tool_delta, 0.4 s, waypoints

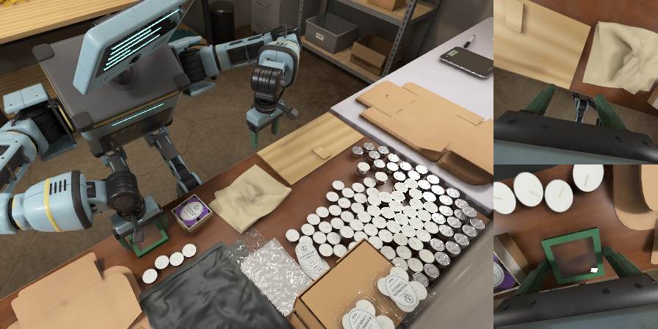R -297 773 412, -1 100 0, -80 -1 -60, 103. L 45 667 687, 0 100 1, -73 0 -68, 76. Base. Camera 789, -1 76 65, 100 2 0

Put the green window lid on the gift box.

R500500500500500500494 L500500500
